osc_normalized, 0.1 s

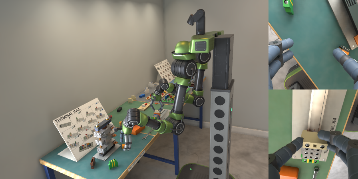R 382 25 89, -1 1 -100, -97 -22 1, 29, tips 0 -24 145, 12 16 144, -12 28 147. L 358 565 94, 20 12 -97, 80 -60 9, 68, tips 0 43 146, 12 -42 147, -12 -42 147. Base. Camera -293 1404 779, 51 -80 -31, -86 -51 -10

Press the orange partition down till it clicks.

[-0.001, 0.006, -0.037, 0.000, 0.000, 0.000, 0.77, 0.000, 0.000, 0.000, 0.000, 0.000, 0.000, 0.000, 0.000, 0.000, 0.000, 0.000, 0.000, 0.000, 0.000, 0.000, -0.09, 0.000, 0.000, 0.000, 0.000, 0.000, 0.000, 0.000, 0.000, 0.000, 0.000, 0.000, 0.000]
